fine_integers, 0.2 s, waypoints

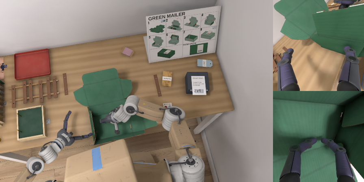R 376 22 22, 13 42 -90, -4 91 42, 11, tips 0 -13 145, 0 15 147. L 375 157 79, 63 -62 -47, -77 -54 -33, 126, tips 0 81 143, 0 -81 143. Base. Camera 9 -77 1438, 34 -7 -94, -18 -98 0
37590,2195,2203,-190,29298,6453,1091,0,-1279,14453,0,1472,14669,37475,15744,7891,21258,-13800,14907,12610,0,8060,14284,0,-8065,14306,0,0,0

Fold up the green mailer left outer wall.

37429,1984,1243,-195,29312,6391,3227,0,-3388,15056,0,1511,14646,37484,15726,7835,21320,-13659,14922,12610,0,8026,14258,0,-8108,14303,0,-2,-2
